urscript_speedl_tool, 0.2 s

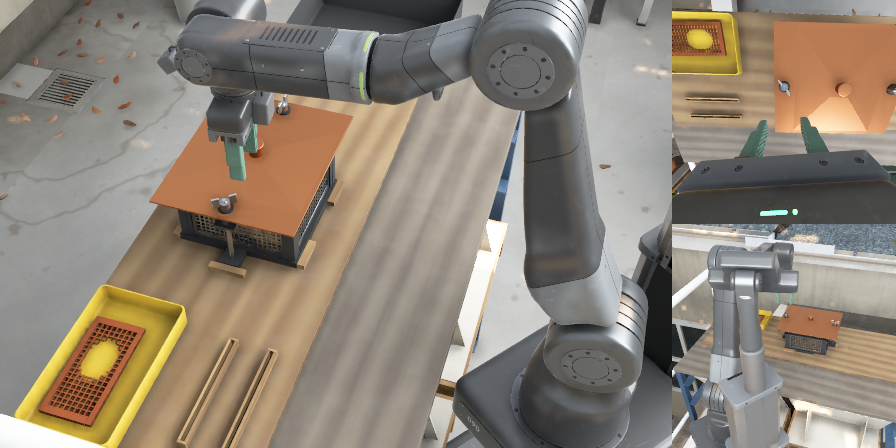R -133 799 869, 0 100 1, 21 0 98, 46. Camera 1894, -1 73 68, 100 1 0

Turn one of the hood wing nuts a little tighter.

speedl(in_tool([-0.178, -0.019, -0.060, 0.00, 0.00, 0.00]), a=5)
rq_move(116)
